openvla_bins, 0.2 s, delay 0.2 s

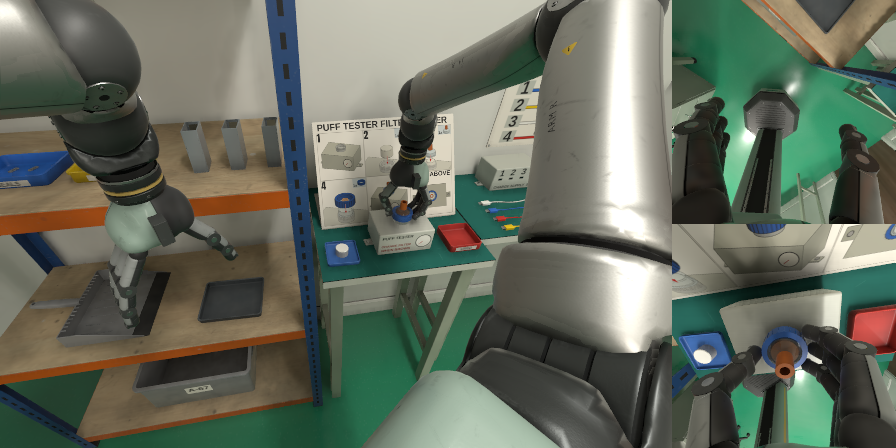R 175 -37 779, 0 77 64, 99 -6 8, 53, tips 0 -35 145, 23 28 146, 0 35 147, -23 28 146. L -223 76 429, 0 78 63, 74 -43 53, 126, tips 0 76 145, 23 -74 147, 0 -74 147, -23 -74 147. Base. Camera 568, 0 -77 -63

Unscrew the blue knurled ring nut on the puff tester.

128 128 128 128 194 182 118 128 129 128 128 128 128 128 126 128 128 128 128 128 128 128 128 128 128 255 128 128 128 128 128 128 128 128 128 128 128 128 128 128 128
